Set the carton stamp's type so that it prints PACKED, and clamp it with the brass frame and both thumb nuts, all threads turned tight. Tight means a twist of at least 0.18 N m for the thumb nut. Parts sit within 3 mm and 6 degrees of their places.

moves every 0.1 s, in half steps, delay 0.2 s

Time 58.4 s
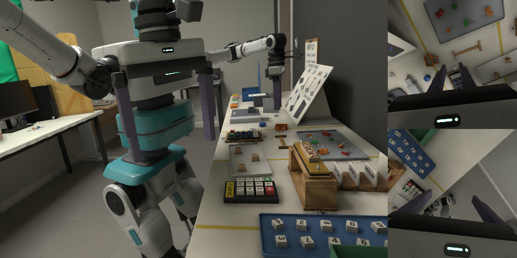C517 R488540347500600500412500453128e414464349 L577565508500600499470499405039e542507575

L438550592502464502500e386554548
L452572569502472502500e400536535
L469588547502482502500e427520520
L483576524
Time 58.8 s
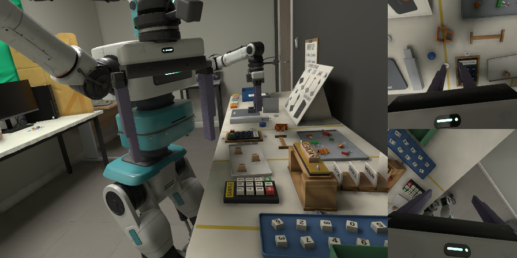C517 R488540347500600500412500453128e414464349 L565573526501600499494500400039e518518587

L495552510500498500500
L500526502
hold
hold
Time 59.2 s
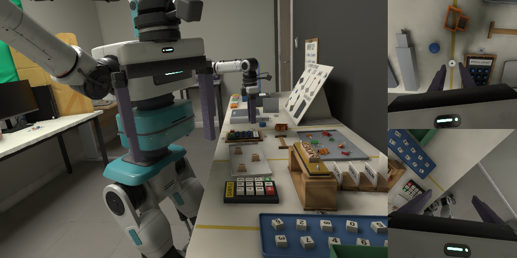C517 R488540347500600500412500453128e414464349 L562588531500600500500500400039e512519588

hold
L500518500
L500534500
L502538500
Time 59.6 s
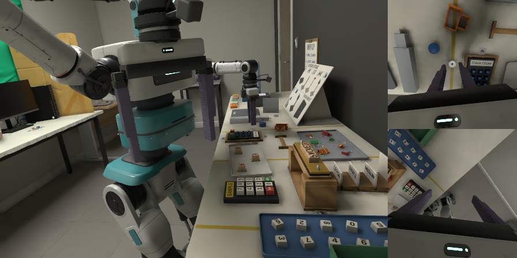C517 R488540347500600500412500453128e414464349 L562591531500600500500500400039e513518588

L502532500500500500473
L500520500
L500508500
hold
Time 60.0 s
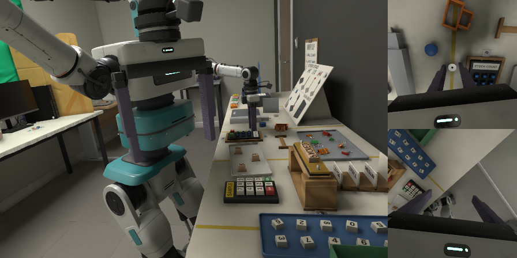C517 R488540347500600500412500453128e414464349 L562596531500600500500500400026e514517588

hold
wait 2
L500476500e494506501
L500446498e492510501
L501414490500496500500e506506497
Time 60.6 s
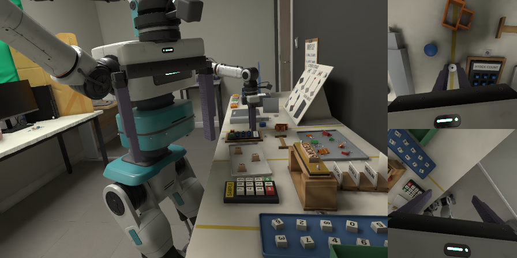C517 R488540347500600500412500453128e414465349 L562596531500600500500500400024e513518588

L507394477500492500500e533500490
L514396447502484502500e577486480
L523412422500474502500
L529436399500466502500
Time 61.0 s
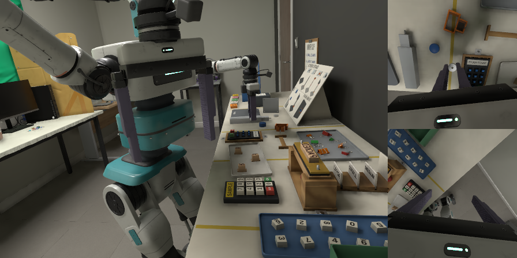C517 R488540347500600500412500453128e414464349 L563574525501600500507500400024e520518586

L531458385500462500500
L532478377500462500500
L532492373498460500500
L528498372496458500500
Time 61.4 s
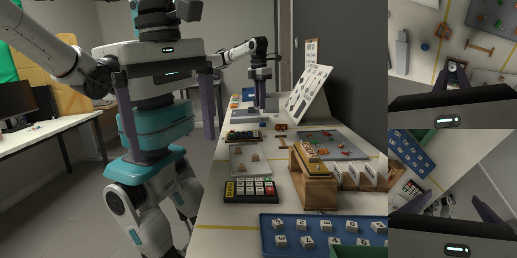C517 R488540347500600500412500453128e414464349 L569564505500600501530501405024e547505571

L524498372496458498500
L518498371498460498500e565462386
L510498370498460500500e553466379
L506498370498458498500e539470380
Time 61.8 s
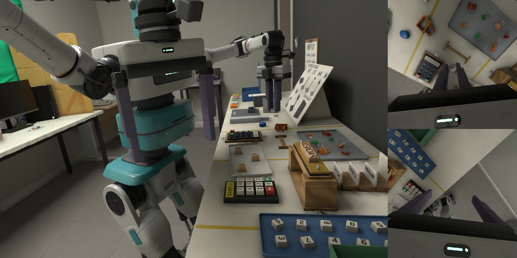C517 R488540347500600500412500453128e414464349 L575563477500600501557501418024e565495547

L502500369496458498500
L500500369496458498500
L498500371498460500500
L497504379498462500500
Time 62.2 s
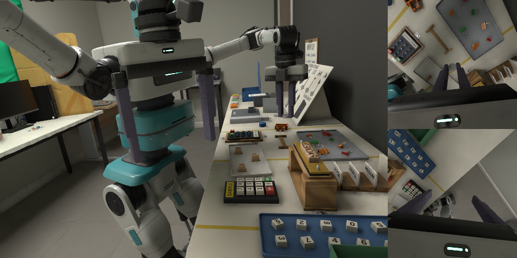C517 R488540347500600500412500453128e414465350 L575562445500600501582501443024e571490520

L498506391498466498500e491496398
L498512423498476498500e490498428
L501514454498486498500
L502512478496492500500
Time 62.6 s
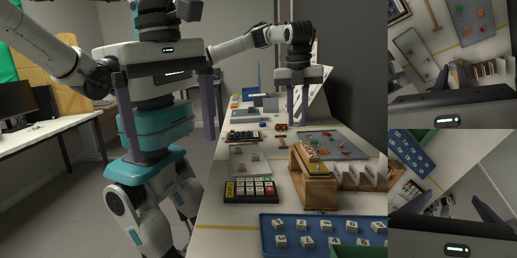C517 R488540347500600500412500453128e414464349 L574563423500600501593501464024e570490497

hold
hold
hold
L499508492
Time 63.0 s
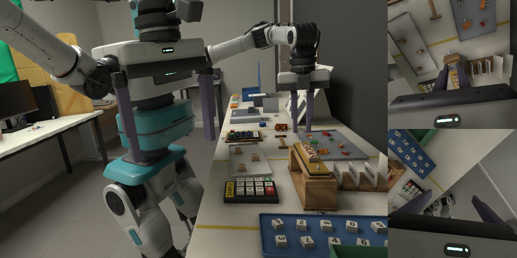C517 R488540347500600500412500453128e414464349 L574565420500600500595500468024e570491495

L496516483
L495518487
L498516496
L500514500
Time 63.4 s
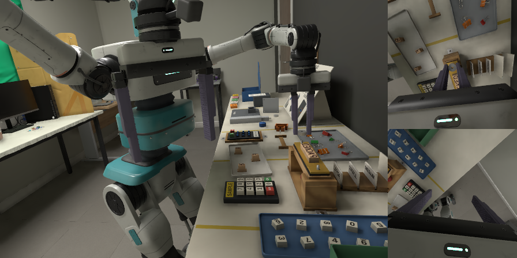C517 R488540347500600500412500453128e414464349 L573567418500600500595500468024e569492492

L500512500
L500508500
L500506500
L500506500
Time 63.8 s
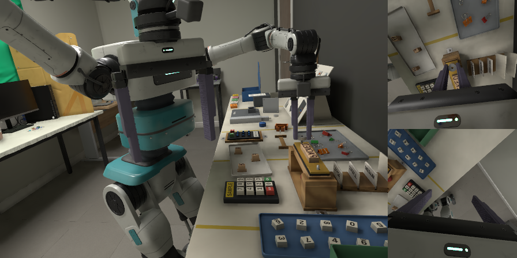C517 R488540347500600500412500453128e414464349 L573570418500600500595500468024e570493492

L500508500
L500508500
L500506500
L500504500
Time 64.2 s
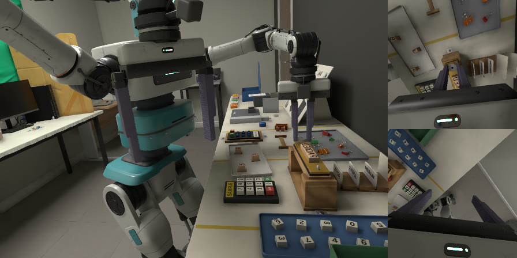C517 R488540347500600500412500453128e414464349 L573572418500600500595500468024e570494492

hold
hold
L500502500502548500500
L500502500502598500500e500508498
L500502500500614500500
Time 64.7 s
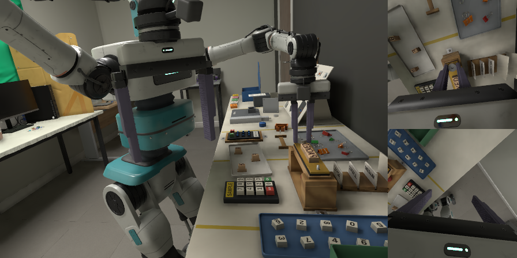C517 R488540347500600500412500453128e414464349 L573572418500600500589500455024e570495492

L500502500500616500500e502508502
L500502500500616500500
L500502500500616500500
L500502500500616500500e500504498
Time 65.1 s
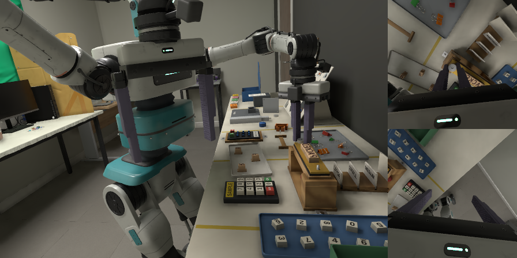C517 R488540347500600500412500453128e414464349 L573572417500600500533500406024e570497492

L500502500502616500500
L500502500502616500500
L500502500500616500500
L500502502500616500500e502504502
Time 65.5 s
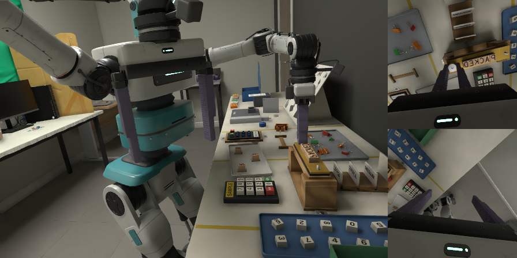C517 R488540347500600500412500453128e414465350 L573572417500600500449500414024e570499492

L500502502500616500500
L500502502502616500500
L500502502502616500500e500506500
L500502502500616500500
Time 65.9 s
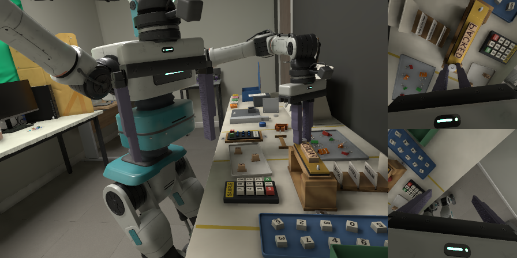C517 R488540347500600500412500453128e414464349 L573572417500600500401500484024e571500492

L500502502500616500500
L500502502502616500500e500504500
L500502502502616500500
L502502502500616500500
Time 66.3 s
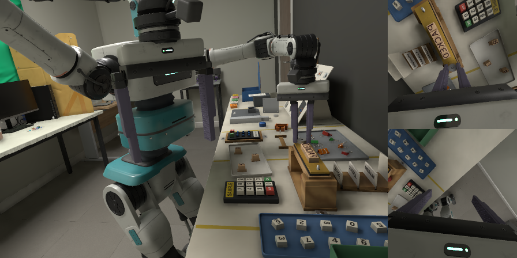C517 R488540347500600500412500453128e414464349 L573572417500600500424500565024e571501493

L502502502500616500500e500500498
L502502502502616500500
L502502500500616500500
L502502500500616500500
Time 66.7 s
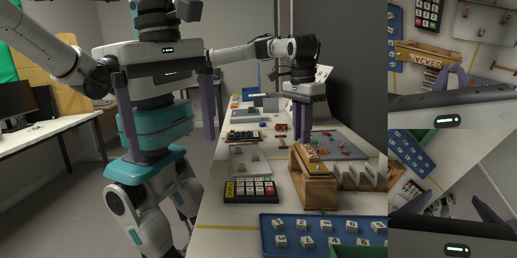C517 R488540347500600500412500453128e414465349 L573572417500600500512500599024e571502493

L502502500500616500500e500502500
L502502500500616500500
L502502500500608500510
L502502500500570500500
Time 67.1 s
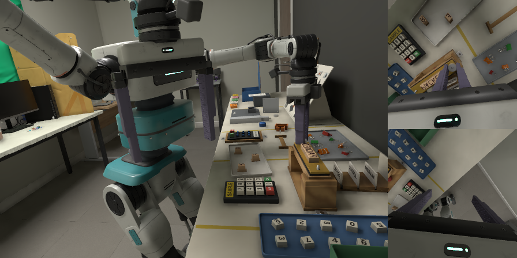C517 R488540347500600500412500453128e414464349 L573572418500600500578500563024e571503493

L500502500500528500500
hold
hold
hold
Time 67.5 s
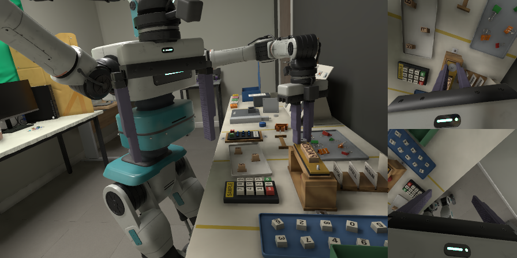C517 R488540347500600500412500453128e414464349 L573572418500600500597500524033e571504493

hold
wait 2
L500500500500452500500e500492502
L500500500500404500500
L500498500500386500500
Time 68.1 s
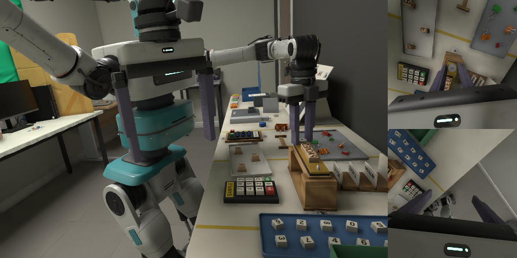C517 R488540347500600500412500453128e414464349 L573572418500600500592500538034e571504493

L500500500500384500500e500496502
L500500500500384500500
L500500500500384500500e498490496
L500500500500384498500
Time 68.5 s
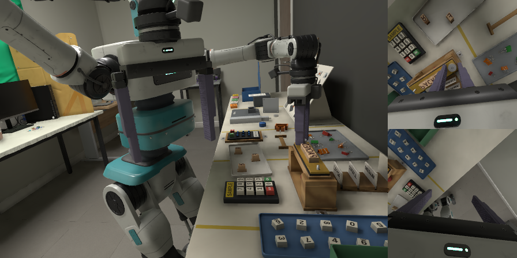C517 R488540347500600500412500453128e414464349 L573572418500600500541500591034e571503493

L500498500500384498500
L500500500500384500500
L500502500500384502500e500496500
L500502500500384500500
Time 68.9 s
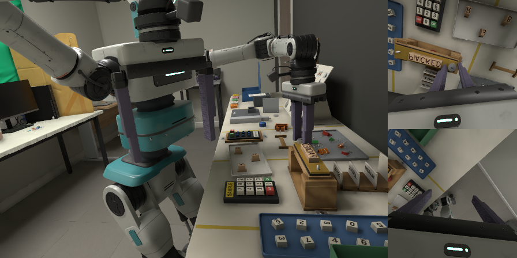C517 R488540347500600500412500453128e414465350 L573572418501600500456500590034e571502493

L500500500500384500500e498488496
L500500500500384500500
L500498500500384500500
L500500500500384500500
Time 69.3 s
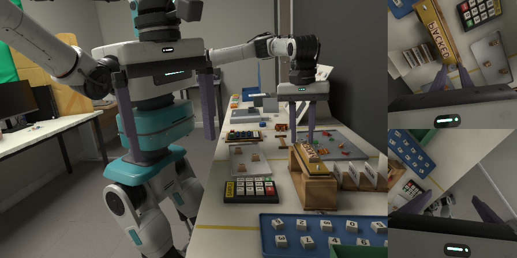C517 R488540347500600500412500453128e414465349 L573572418500600500403500524034e571500492

L500500500500384500500e498490496
L500500500500384500500
L500500500500384500500
L500502500500384500500e498490500
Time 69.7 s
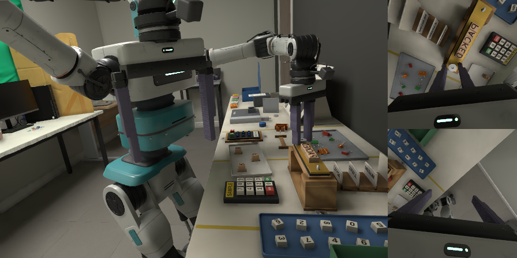C517 R488540347500600500412500453128e414465349 L573572417500600500427500432034e570499492

L500500500500384500500
L500498500500384500500
L500500500500384500500
L500500500500384500500e498488500
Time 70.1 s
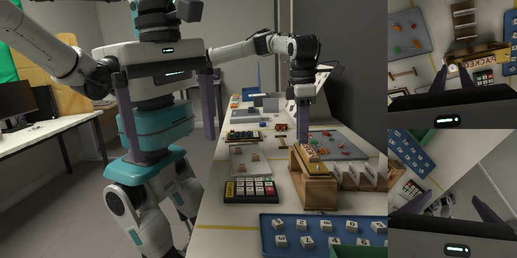C517 R488540347500600500412500453128e414465350 L573572417500600500494500400034e570497492

L500500500500384500500
L500498500498384498500
L500500500498392498479
L502500500500434500500
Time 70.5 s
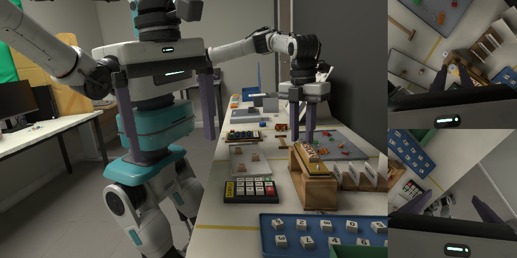C517 R488540347500600500412500453128e414465349 L573572418500600501573501432034e570495492

L500500500500488502500e498492496
L498500500500548500500
L500500500500594500500
L500500500500612500500
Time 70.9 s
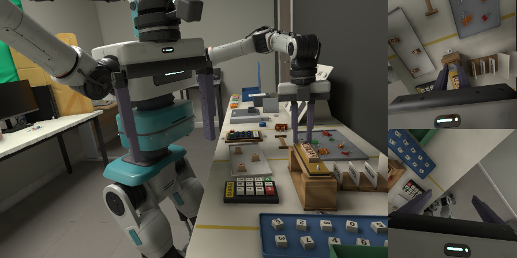C517 R488540347500600500412500453128e414464349 L573572418500600500591500459024e570495492

L500500500500614500500e502510500
L500500500500616500500
L500500500500616500500e500504498
L500500500500616500500
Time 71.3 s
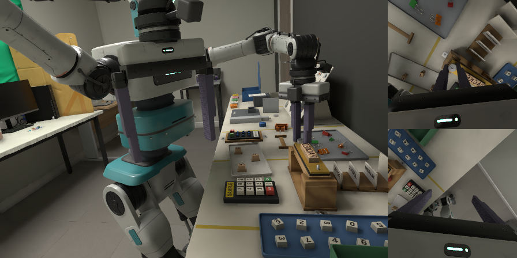C517 R488540347500600500412500453128e414464349 L573572417500600500531500405024e570497492

L500500500500614500500
L500500502500614500500e502506500
L500500502500616500500
L500500502502616500500
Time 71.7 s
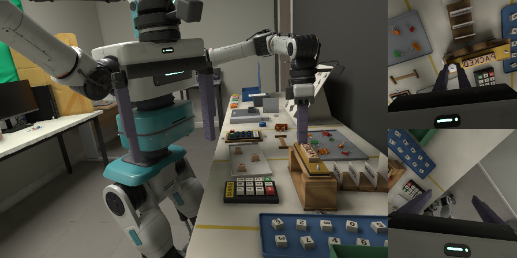C517 R489540347500600500412500453128e414465349 L573572417500600500438500421024e571499492

L500500502502616500500e500504500
L500500502500616500500
L500500502500614500500
L502500502502614500500e500506500
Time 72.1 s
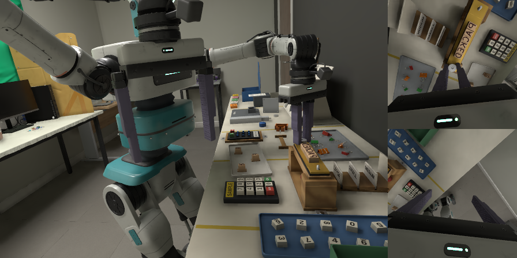C517 R488540347500600500412500453128e414464349 L573572417500600500401500486024e571500493

L502500502502616500500
L502500502500616500500e500500500
L502500502500614500500
L502500502500614498500
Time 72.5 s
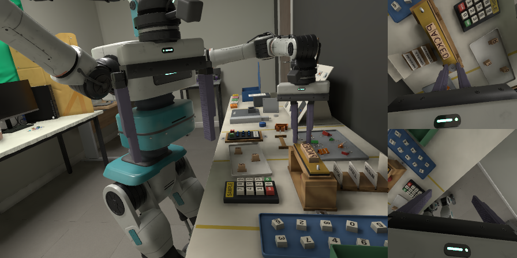C517 R488540347500600500412500453128e414464349 L573572417500600500425500567024e571501493

L502500502500616498500e500502496
L502500500500616500500
L502500500500614500500
L502500500500614500500e500502500
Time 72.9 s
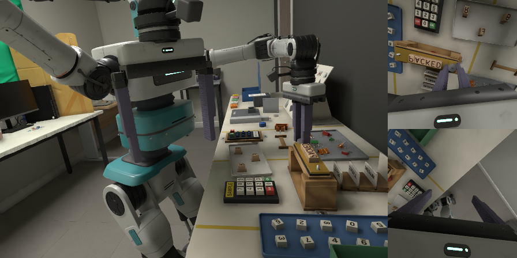C517 R488540347500600500412500453128e414464349 L573572417500600500513500599024e571502493

L502500500500616500500
L502500500500616500500
L502500500500608500510e500500502
L502500500500570500500
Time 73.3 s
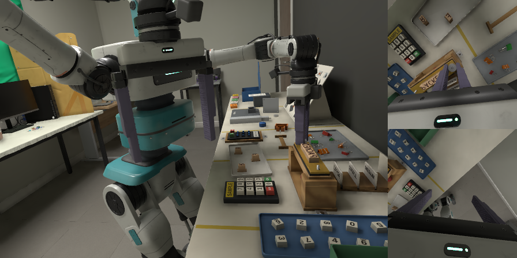C517 R488540347500600500412500453128e414464349 L573572418500600500584500554024e571504493

L500500500500528500500
hold
hold
hold
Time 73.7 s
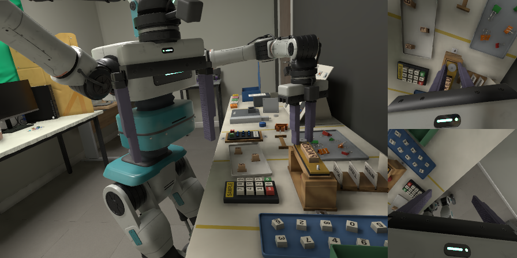C517 R488540347500600500412500453128e414465349 L573572418500600500597500524034e571503493

hold
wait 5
L500500500500452500500
L500500500500402498500
L500500500500386498500e500496502
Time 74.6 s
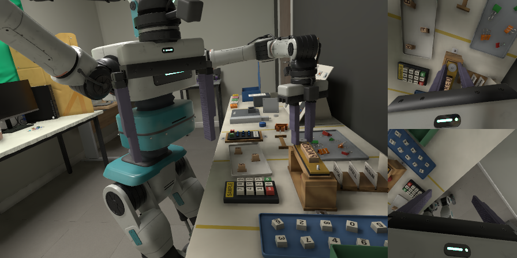C517 R488540347500600500412500453128e414465349 L573572418500600500592500538034e571503493

L498500500500384500500
L500500500500384500500e500494502
L500502500500384500500
L500500500500384500500e500494502
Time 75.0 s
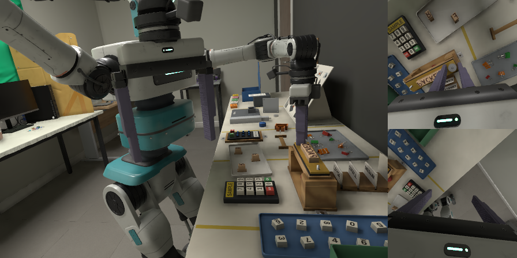C517 R488540347500600500412500453128e414464349 L573572418500600500520500598034e571503492

L500500500500384500500
L500498500500384500500e498490498
L500500500500384500500
L500498500500384500500
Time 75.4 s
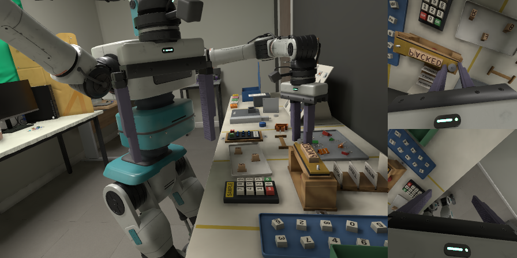C517 R488540347500600500412500453128e414464349 L573573418500600500437500578034e571501492

L500498500500384500500e500494500
L500502500500384500500
L500500500500384500500
L500502500500384500500e498490496
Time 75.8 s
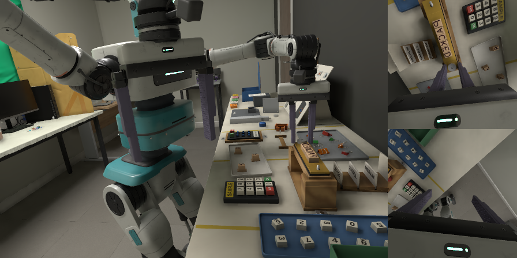C517 R488540347500600500412500453128e414464349 L573572418500600500401500513034e571501493

L500500500500384500500
L500498500500384500500
L500500500500384500500
L500500500500384500500e498490498
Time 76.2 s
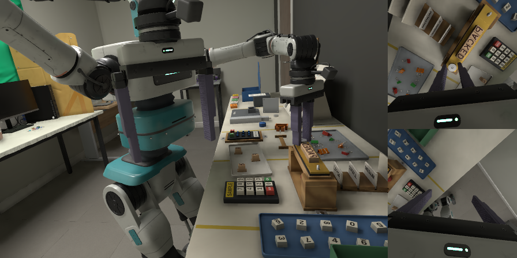C517 R488540347500600500412500453128e414464349 L573572418500600500427500432034e571499492

L498500500500384500500
L500500500500384500500
L500500500500384500500e498490500
L500500500500384500500
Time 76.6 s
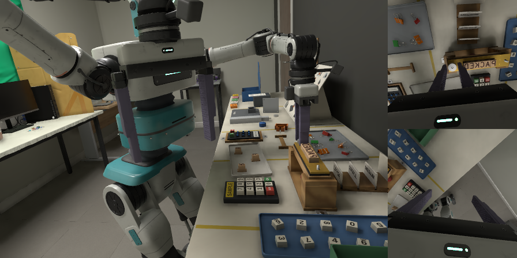C517 R488540347500600500412500453128e414464349 L573573418500600500516500401034e570498492

L500500500500384500500
L500500500500384500500e498490500
L502500500500392500479
L500500500498434500500
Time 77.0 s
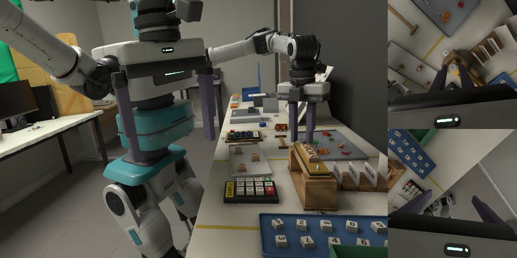C517 R488540347500600500412500453128e414464349 L573572418500600501586500449034e570496492

L500500500500488500500
L500500502500548500500
L500500502500592500500e502504504
L500500500500612500500
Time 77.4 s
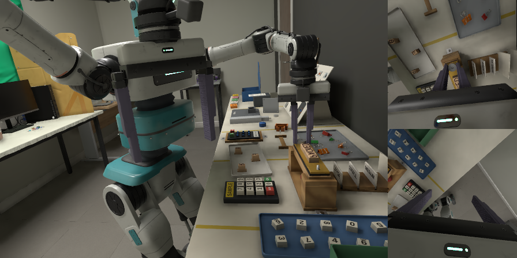C517 R488540347500600500412500453128e414464349 L573573417500600500582500443024e570496492

L500500500500616500500
L500500500500616500500e500504498
L500500500500616500500
L500500500500614500500
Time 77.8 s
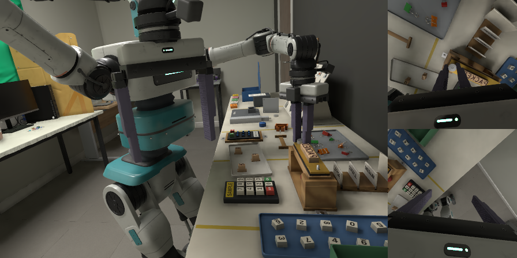C517 R488540347500600500412500453128e414465349 L573573417500600500510500400024e570497492

L500500500500614500500
L500500500500616500500e500502498
L500500500500616500500
L500500500500616500500
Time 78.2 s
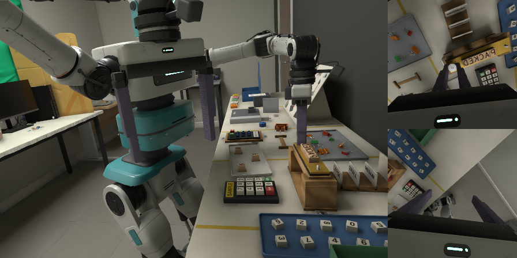C517 R488540347500600500412500453128e414465349 L573573418500600500430500428024e571499492

L500500500500616500500e500504498
L500500500500616500500
L500500500500614500500
L500500500500614500500e500502498
